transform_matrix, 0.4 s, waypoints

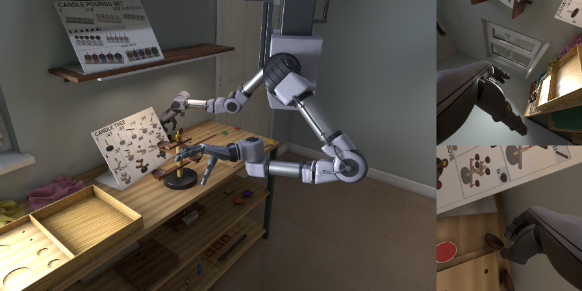R 637 -418 105, -3 -33 -94, 96 25 -11, 24, tips 15 27 124, 22 66 125, 5 67 126, -11 40 66, -27 38 59. L 314 365 309, 59 53 -61, -77 13 -62, 96, tips 15 12 123, 26 -105 124, 5 -106 125, -16 -106 122, -40 -102 103. Base. Camera 86 1252 851, 14 -89 -44, -99 -16 1
right matrix: -0.275 0.961 -0.025 0.637 0.911 0.252 -0.327 -0.418 -0.308 -0.113 -0.945 0.105; gripper: 0.024; thumb: 0.015 0.027 0.124; index: 0.022 0.066 0.125; middle: 0.005 0.067 0.126; ring: -0.011 0.040 0.066; little: -0.027 0.038 0.059
left matrix: 0.253 -0.770 0.586 0.314 -0.835 0.132 0.534 0.365 -0.488 -0.625 -0.610 0.309; gripper: 0.096; thumb: 0.015 0.012 0.123; index: 0.026 -0.105 0.124; middle: 0.005 -0.106 0.125; ring: -0.016 -0.106 0.122; little: -0.040 -0.102 0.103
base: 0.000 0.000 0.000

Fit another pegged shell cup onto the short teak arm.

right matrix: -0.270 0.963 -0.006 0.634 0.908 0.253 -0.335 -0.425 -0.321 -0.096 -0.942 0.049; index: 0.022 0.067 0.125; ring: -0.012 0.040 0.066
left matrix: 0.253 -0.770 0.586 0.314 -0.836 0.132 0.533 0.365 -0.488 -0.624 -0.610 0.309
